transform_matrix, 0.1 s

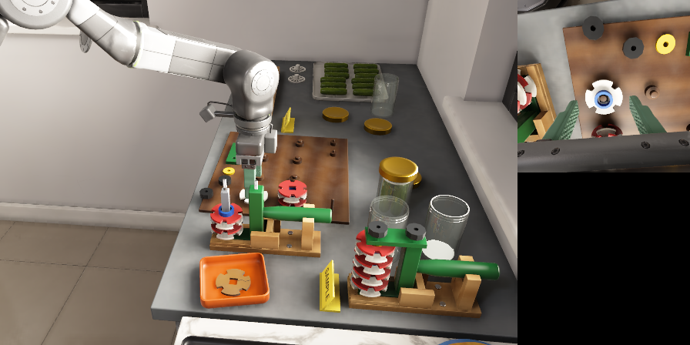R 650 -287 52, -1 0 -100, 88 48 -1, 70. Base. Camera 28 -770 596, 67 50 -55, 60 -80 -1
matrix: -0.478 0.878 -0.006 0.650 0.878 0.478 0.000 -0.287 0.003 -0.005 -1.000 0.052; gripper: 0.070
base: 0.000 0.000 0.000

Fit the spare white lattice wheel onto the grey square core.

matrix: -0.475 0.880 -0.002 0.650 0.880 0.475 0.000 -0.287 0.001 -0.002 -1.000 0.050
